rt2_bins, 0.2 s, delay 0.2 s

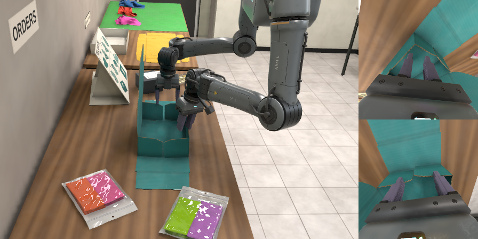R 339 -264 100, -2 0 -100, -100 -3 2, 76. L 269 14 137, 17 -10 -98, 83 54 9, 30. Base. Camera 329 1256 863, -3 -87 -49, -100 0 5

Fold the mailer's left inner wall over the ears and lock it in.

0 128 128 128 128 128 128 51 136 156 123 125 124 155 255 128 128 128
